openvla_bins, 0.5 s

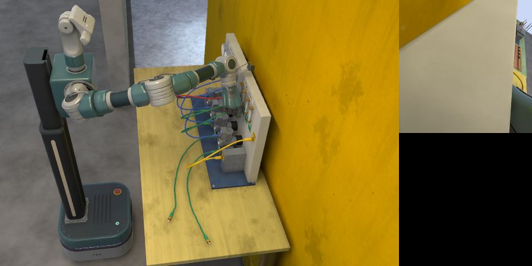R 156 -82 1664, 9 61 79, 18 77 -61, 0, tips 19 36 105, 19 57 107, 6 45 62, -10 43 55, -22 42 51. Base. Camera 1295, 5 -73 -68

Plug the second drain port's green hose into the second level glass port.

134 126 130 128 129 130 0 128 128 128 128 128 128 128 128 128 128 128 128 128 128 128 128 128 128
